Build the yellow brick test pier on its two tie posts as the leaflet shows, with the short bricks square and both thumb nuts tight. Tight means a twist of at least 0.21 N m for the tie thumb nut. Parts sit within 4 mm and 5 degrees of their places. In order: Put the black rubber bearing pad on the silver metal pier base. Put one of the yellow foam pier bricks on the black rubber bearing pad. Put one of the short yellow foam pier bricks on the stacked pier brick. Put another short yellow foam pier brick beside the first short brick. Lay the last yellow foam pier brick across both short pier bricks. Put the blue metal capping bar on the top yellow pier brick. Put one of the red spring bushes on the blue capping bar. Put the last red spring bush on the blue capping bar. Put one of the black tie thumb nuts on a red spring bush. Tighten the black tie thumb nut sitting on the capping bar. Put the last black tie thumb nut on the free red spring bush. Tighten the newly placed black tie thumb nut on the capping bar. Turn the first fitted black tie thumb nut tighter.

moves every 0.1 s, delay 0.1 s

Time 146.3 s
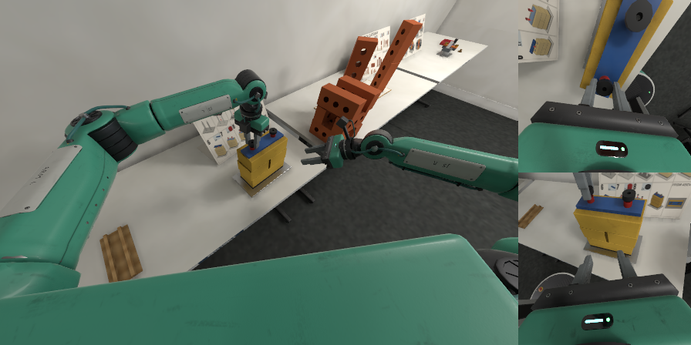C554 R538616353426559531539500592047e650566279 L491613367500600501574501432030e409565321

L499499499500556500500
L499499499500556500500
L498499499500556500500
L498499500500557500500
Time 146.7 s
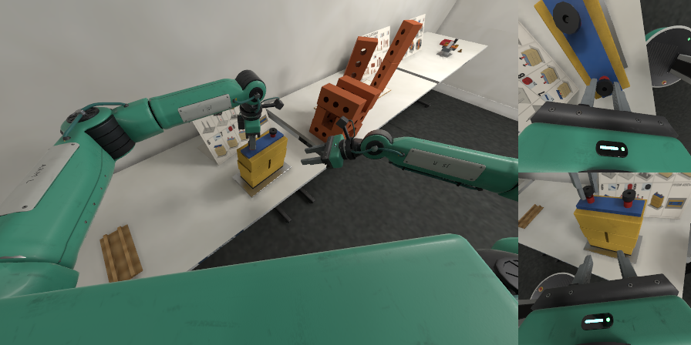C554 R538616353426559531539500592047e650566279 L491614366500600501499501400030e409563321

L498499500500556500500
L498499500500556501500
L498499500500556501500
L499499500500556500500
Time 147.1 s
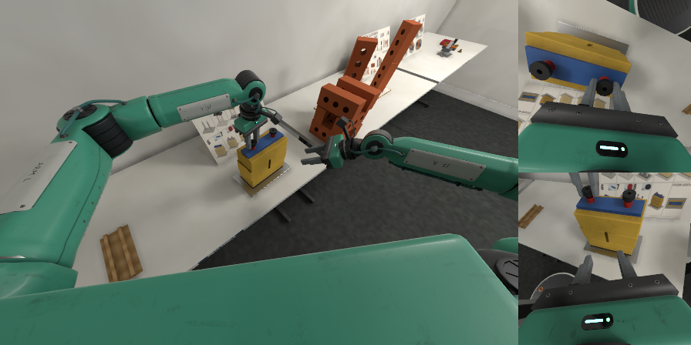C554 R538616353426559531539500592047e650566279 L491614366500600501425501433029e408561322

L499499500500556500500
L499499500500556500500
L499499500500556500500
L499499500500556500500
